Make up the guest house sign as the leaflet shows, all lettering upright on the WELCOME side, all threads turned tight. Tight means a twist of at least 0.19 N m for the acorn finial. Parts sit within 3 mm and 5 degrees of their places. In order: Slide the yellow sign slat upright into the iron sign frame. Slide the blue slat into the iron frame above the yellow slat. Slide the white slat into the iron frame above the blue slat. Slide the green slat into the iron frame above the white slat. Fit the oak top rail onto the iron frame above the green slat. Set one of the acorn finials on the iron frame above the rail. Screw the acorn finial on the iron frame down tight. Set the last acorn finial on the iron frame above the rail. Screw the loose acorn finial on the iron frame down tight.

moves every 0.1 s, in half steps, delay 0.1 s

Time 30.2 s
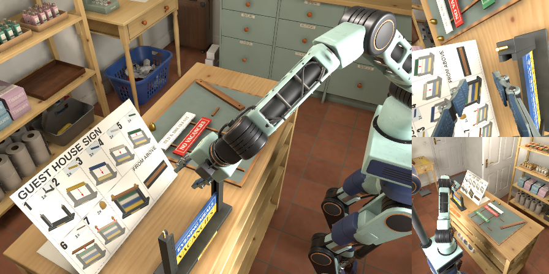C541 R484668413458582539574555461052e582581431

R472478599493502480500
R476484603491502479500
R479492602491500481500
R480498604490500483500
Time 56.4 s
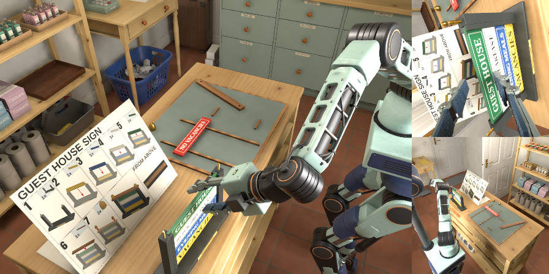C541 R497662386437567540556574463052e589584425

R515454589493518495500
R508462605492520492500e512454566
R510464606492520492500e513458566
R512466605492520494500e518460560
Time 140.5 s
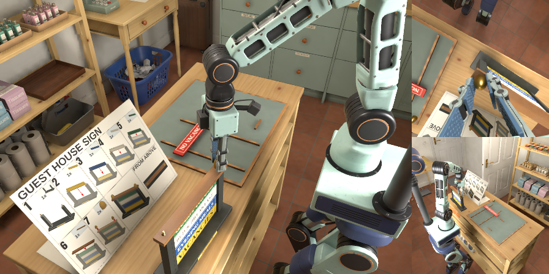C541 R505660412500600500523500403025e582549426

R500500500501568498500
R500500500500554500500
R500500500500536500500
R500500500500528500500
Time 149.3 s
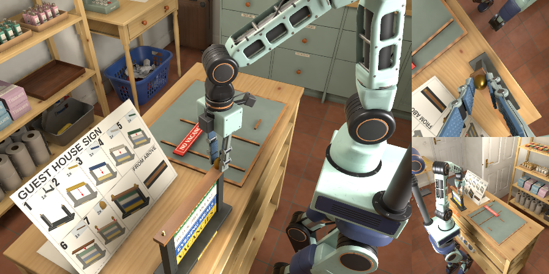C541 R505660412500600500562500421025e582549426

R500500500500528500500
R500500500500542500500
R500500500500562500500
R500500500500576500500
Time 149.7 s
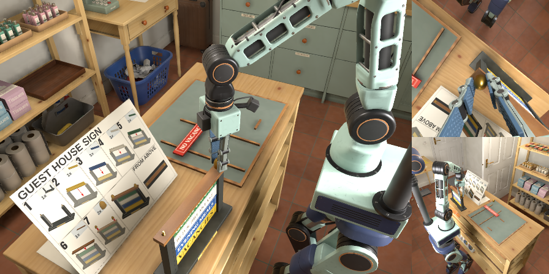C541 R505661412500600500533500406025e582549426

R500498500500580500500
R500498500500582500500
R500500500500582500500
R500500500500566500500
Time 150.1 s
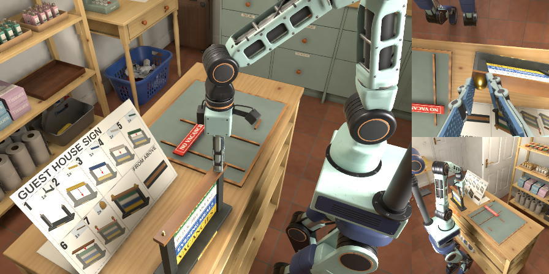C541 R505660412500600500474500403025e582549425

R500500500500544500500
R500500500498530499500
R500500500498528499500
R500500500500528500500
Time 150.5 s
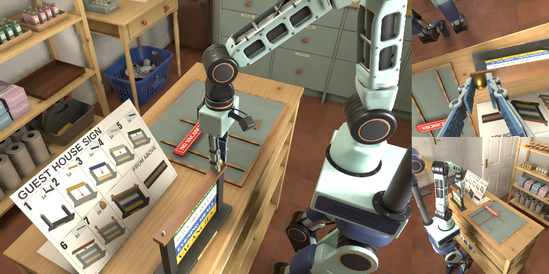C541 R505660412500600500449500414025e582549425

R500500500500528500500
R500500500500528500500
R500500500500528500500
R500500500500528500500
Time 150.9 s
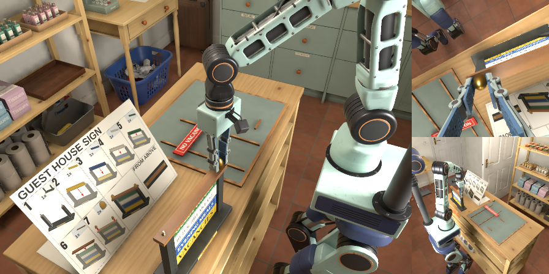C541 R505660412500600500433500426025e582549425

R500500500500528500500
R500500500500528500500
R500500500500528500500
R500500500500542500500
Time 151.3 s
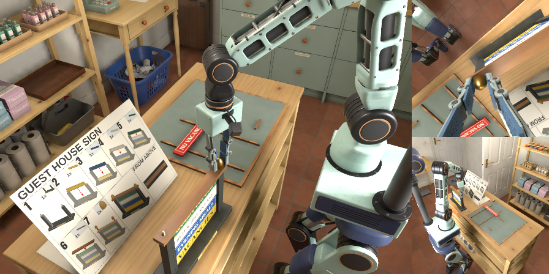C541 R505660412500600500419500441025e582549425

R500500500500564500500
R500500500500578500500
R500500500501580498500
R500500500501580498500
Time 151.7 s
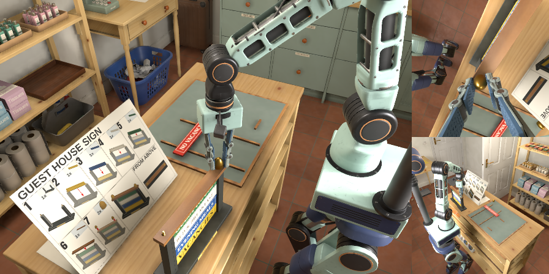C541 R505660412500600500401500489026e582549424

R500500500500580500500
R500500500500564500500
R500500500500542500500
R500500500500530500500
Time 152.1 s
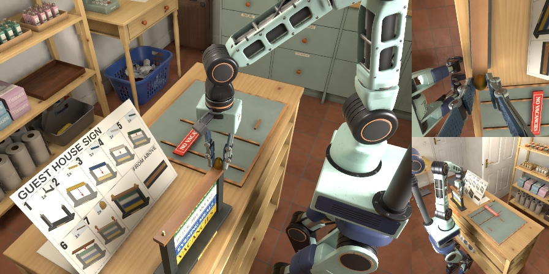C541 R505661412500600500406500535025e582549424

R500498500500528500500
R500498500500528500500
R500498500500528500500
R500500500500544500500
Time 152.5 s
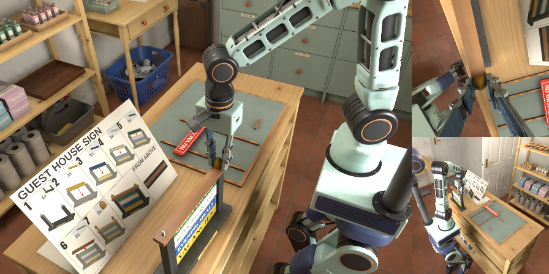C541 R505660412500600500415500553025e582549424

R500500500500564500500
R500500500501562498500
R500500500501546498500
R500500500500532500500
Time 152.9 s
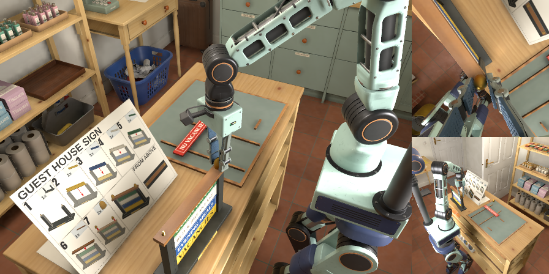C541 R505660412501600500443500582026e582549424

R500500500500526500500
R500500500500526500500
R500500500500526500500
R500500500500518500500
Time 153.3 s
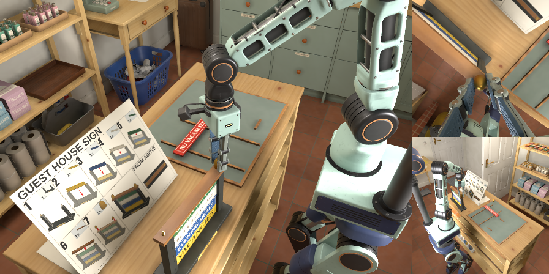C541 R505660412500600500461500592024e582549424

hold
hold
R500500500500500500514
hold
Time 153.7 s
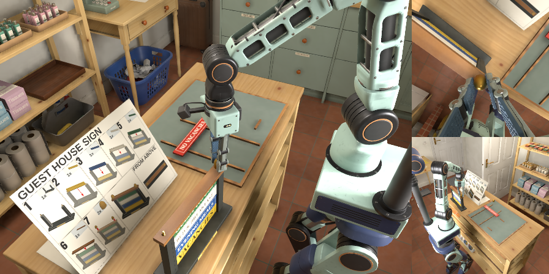C541 R505660412500600500464500593025e582549423

hold
hold
hold
R500500500500468500500
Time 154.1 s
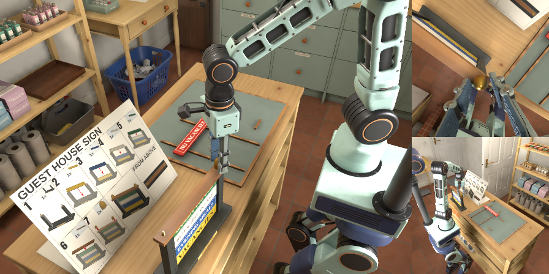C541 R505660412500600500464500593038e582549423

R500500500500424500500
R500500500500398500500
R500500500500390500500
R500500500499390502500
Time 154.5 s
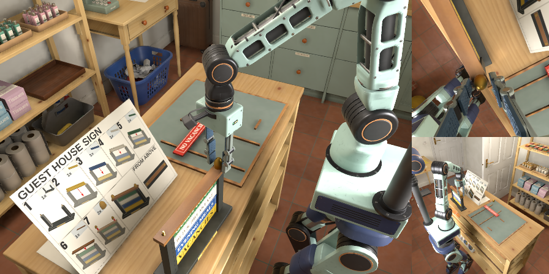C541 R505660412500600500414500550038e582549424

R500500500499390502500
R500498500500392500500
R500500500500390500500
R500500500500392500500
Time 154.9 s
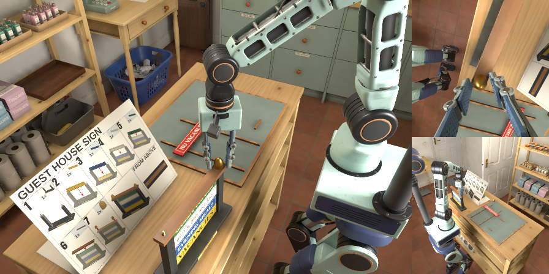C541 R505660412500600500404500471038e582549424

R500500500500390500500
R500500500500390500500
R500500500500392500500
R500500500500390500500
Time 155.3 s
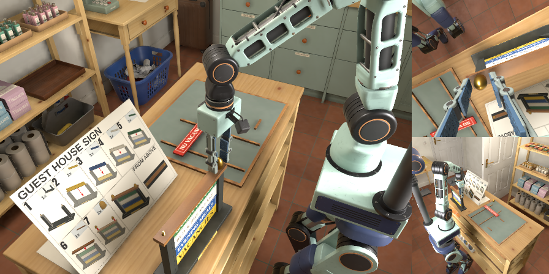C541 R505660412500600500455500410038e582549425

R500500500500390500500
R500500500498390499500
R500500500498392499500
R500500500500390500500
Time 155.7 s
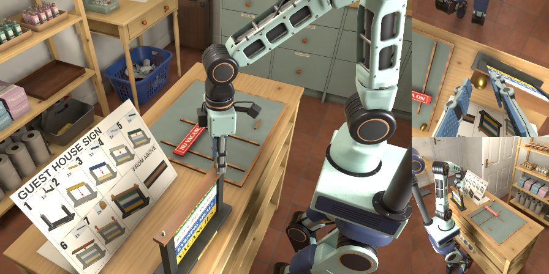C541 R505660412500600500535500407038e582549426

R500500500500392500500
R500500500499392502500
R500500500499392502500
R500500500500390500500
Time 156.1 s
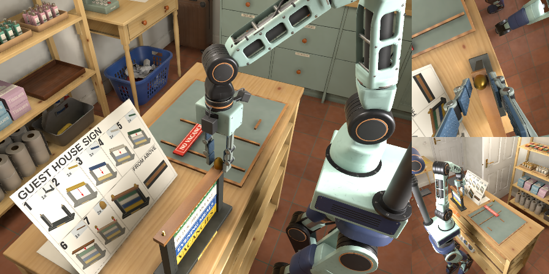C541 R505660412500600500592500462038e582549426

R500500500500392500500
R499500502500424500500
R500500500500468500500
R500500500500494500500
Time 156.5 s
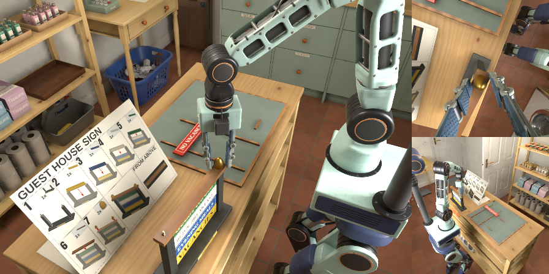C541 R505660412500600500599500516038e581549427

R500500500500500500476
hold
hold
hold
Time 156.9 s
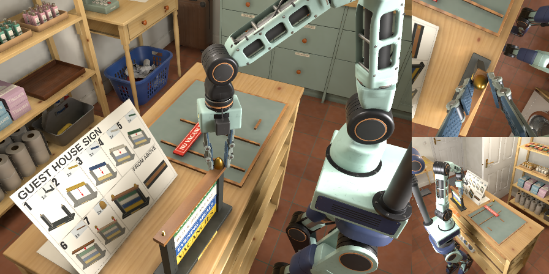C541 R505660412500600500599500516025e581549427

hold
hold
hold
R500500500500524500500
R500500500500556500500
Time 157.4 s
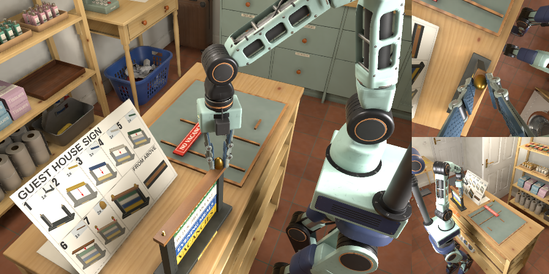C541 R505660412500600500599500514025e581549427

R500500500500578500500
R500500500500582500500
R500500500500564500500
R500500500500542500500
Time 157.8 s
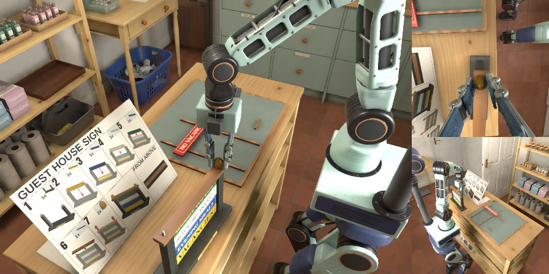C541 R505660412500600500592500462025e582549426

R500500500500532500500
R500500500500530500500
R500500500501528498500
R500500500501528498500
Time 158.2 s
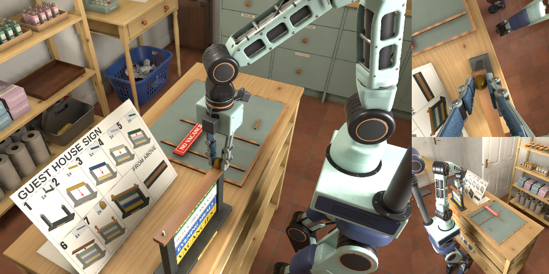C541 R505660412500600500581500441025e582549426

R500500500500528500500
R500500500500528500500
R500500500500528500500
R500500500500526500500
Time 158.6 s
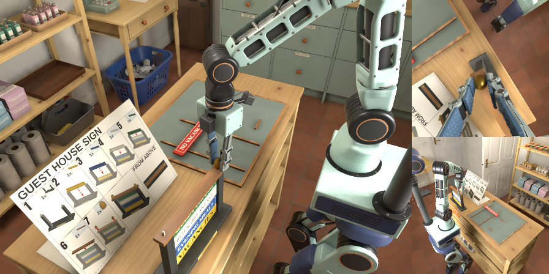C541 R505660412500600500567500426026e582549426

R500500500500526500500
R500500500500528500500
R500500500500542500500
R500500500500564500500
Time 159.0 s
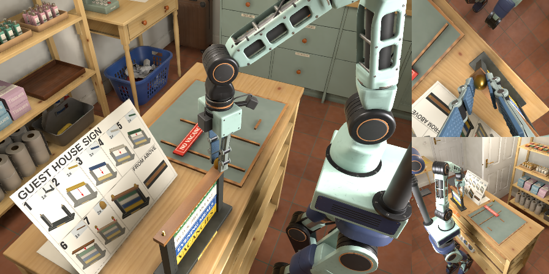C541 R505660412500600500550500413025e582549426

R500500500500576500500
R500500500500580500500
R500500500500566500500
R500500500498546499500
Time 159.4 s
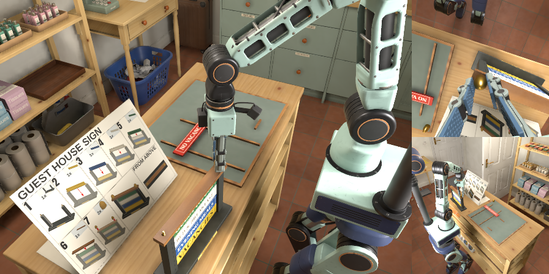C541 R505660412500600500498500400026e582549425

R500500500500532500500
R500500500500528500500
R500500500500526500500
R500500500500526500500
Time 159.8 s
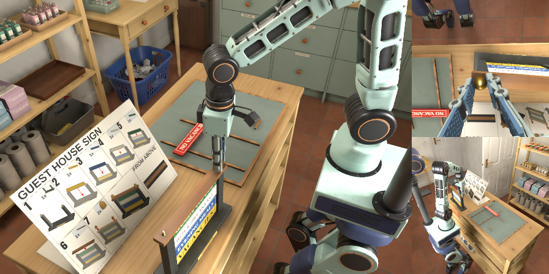C541 R505660412500600500474500403025e582549425

R500500500501542498500
R500500500500564500500
R500500500500578500500
R500500500500580500500
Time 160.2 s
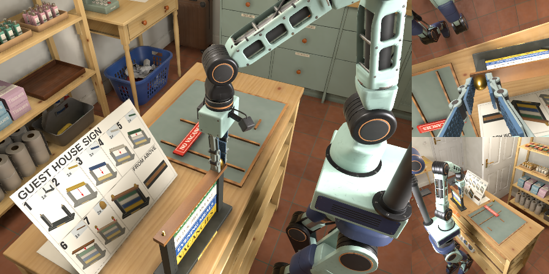C541 R505660412500600500441500419025e582549425

R500500500500566500500
R500500500500544500500
R500500500500532500500
R500500500500528500500
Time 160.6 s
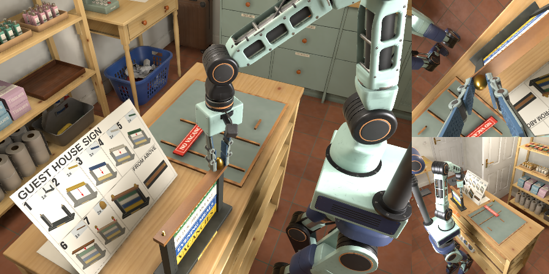C541 R505660412500600500413500451025e582549425

R500500500500526500500
R500498500500526500500
R500498500500542500500
R500498500500564500500
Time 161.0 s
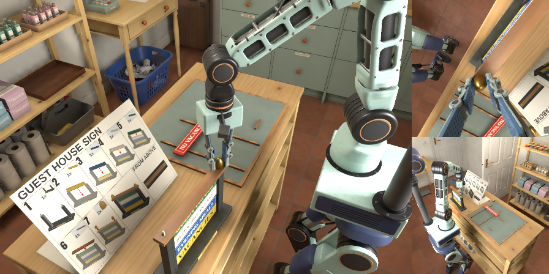C541 R505661412500600500405500470024e582549424

R500500500500562500500
R500500500500544500500
R500500500500532500500
R500500500500528500500
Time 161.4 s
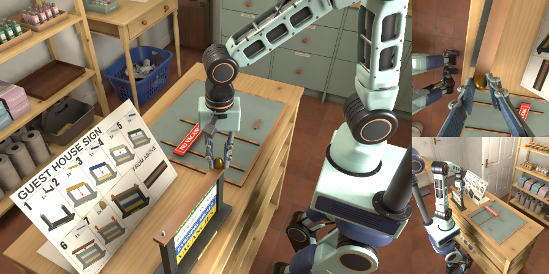C541 R505660412500600500400500509026e582549424

R500500500500528500500
R500500500500528500500
R500500500501542498500
R499500502501564498500
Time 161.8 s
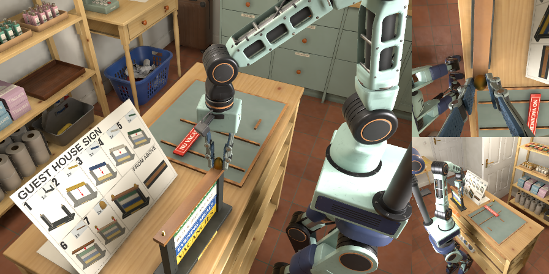C541 R505660412500600500405500530025e582549424

R500500500500576500500
R500500500500580500500
R500500500500566500500
R500500500500544500500
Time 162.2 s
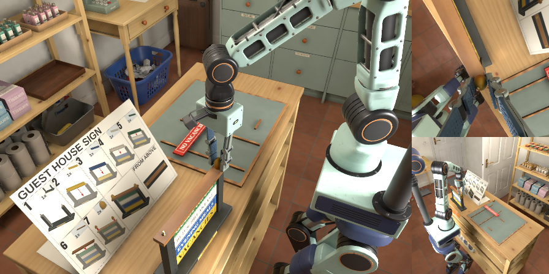C541 R505660412500600500434500575026e582549424

R500500500500530500500
R500500500500528500500
R500500500500528500500
R500500500500526500500
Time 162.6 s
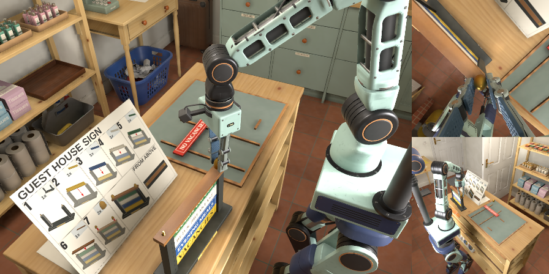C541 R505660412500600500454500589025e582549424

R500500500500518500500
hold
hold
R500500500500500500520
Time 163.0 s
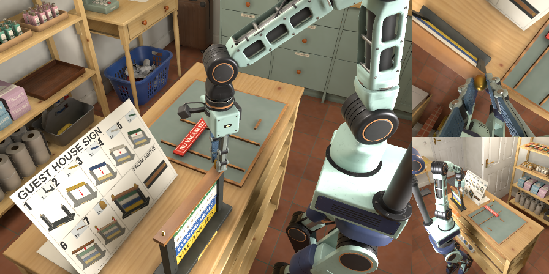C541 R505660412500600500464500593024e582549423

hold
hold
hold
R500498500
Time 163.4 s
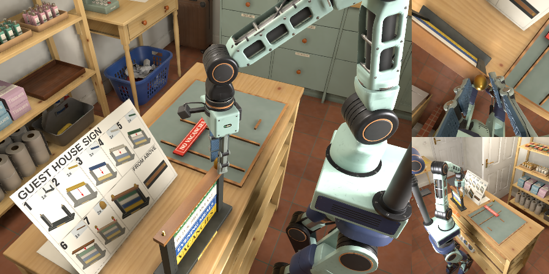C541 R505660412500600500464500593044e582549423

R500488500
R500472500
R489454506500496500500
R471442516500490500500
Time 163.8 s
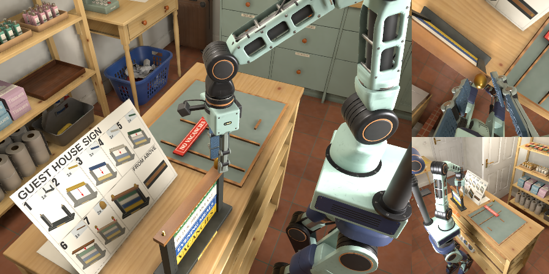C541 R505656412500600500463500593044e584549424

R446462531501478498500
R423492544501468498500
R411514556500462500500
R415516564499462502500e425526525
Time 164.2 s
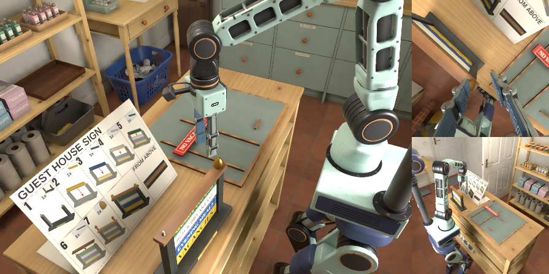C541 R492650419501600500447500585044e572552425

R423512574499462502500
R432514584499462502500
R441520588499464502500
R446524592501468503500
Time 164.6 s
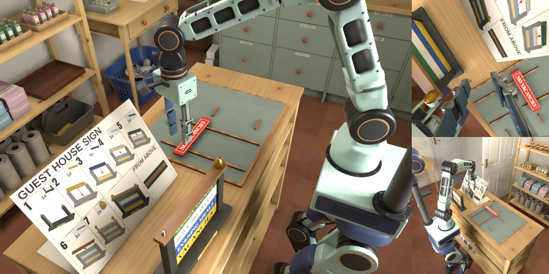C541 R476653436501600499425501566044e558558432

R448532593501472503500
R447540590501476503500
R447548586501480503500
R447552584501484503500
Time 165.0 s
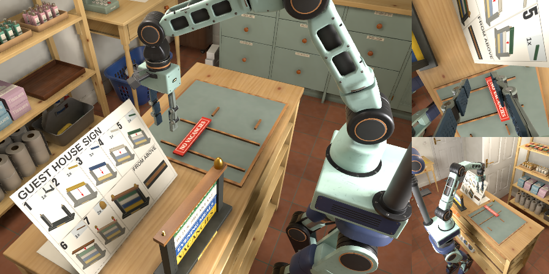C541 R465661455501600500413501550044e546568441

R447556580501488503500
R447560580501488503500
R446560577502490501500
R449560576502492501500
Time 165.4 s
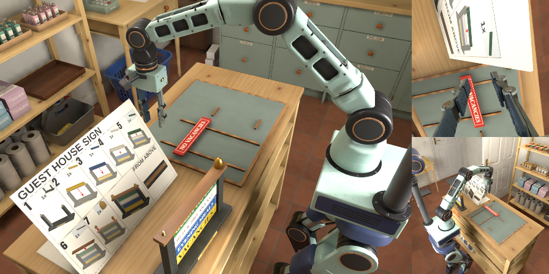C541 R453673473501600499409501541044e533584451

R451558570501492503500
R457552567501494503500
R468540551501496503500
R477528534501496503500
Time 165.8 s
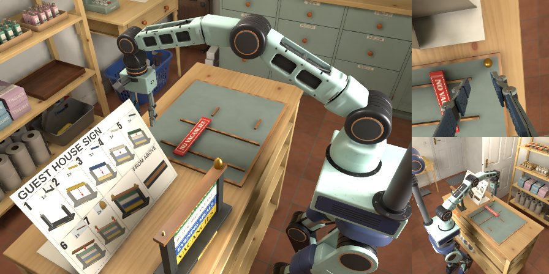C541 R444684488501600500407501536044e524604458

R489512517
R495504507
hold
hold
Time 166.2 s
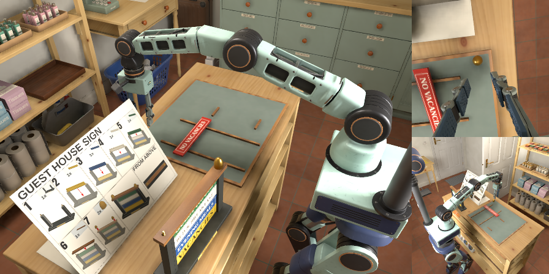C541 R441687491500600500406500535044e523608459

R496512490
R493524480
R490542472
R489556469
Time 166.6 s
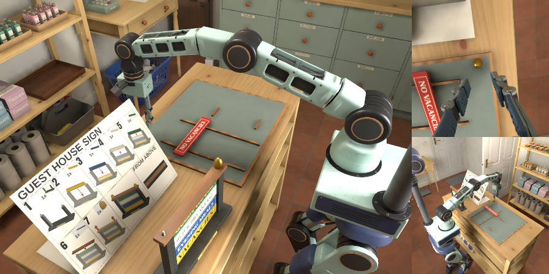C541 R440691488500600500406500535044e522609458

R492560477
R496554490
R501542498
R501532498
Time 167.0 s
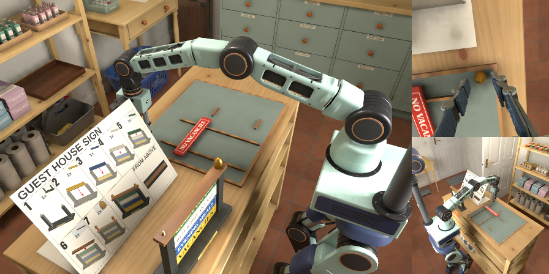C541 R439703484500600500406500535044e520613457

R498516499
hold
hold
hold
